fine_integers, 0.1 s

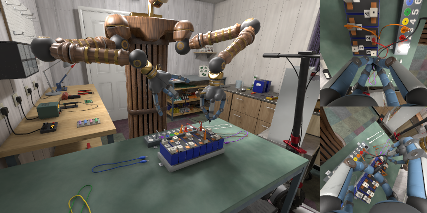R 495 -13 301, -11 70 -71, 99 14 -1, 6, tips 0 -12 162, 116 0 177, 0 13 162, -116 0 177. L 565 187 187, 0 0 -100, -62 -78 0, 7, tips 0 11 179, 13 -2 180, -1 -15 181, -13 1 180. Base. Camera 1236 -364 529, -89 32 -33, 34 94 1
49463,-1294,30098,-16162,-18581,-6601,578,0,-1203,16212,11631,-20,17708,44,1335,16211,-11638,29,17706,56495,18702,18732,29647,-10311,40,661,0,1072,17900,1340,-232,17954,-55,-1549,18081,-1280,126,17969,0,0,0

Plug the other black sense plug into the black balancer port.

49502,-1267,30087,-16161,-18581,-6604,0,0,-247,15420,11621,-20,17715,34,-206,15040,-11632,28,17711,56600,18714,17034,29653,-10312,-57,0,0,-366,17074,-790,-44,16638,39,958,16576,842,16,16652,2,-10,-4
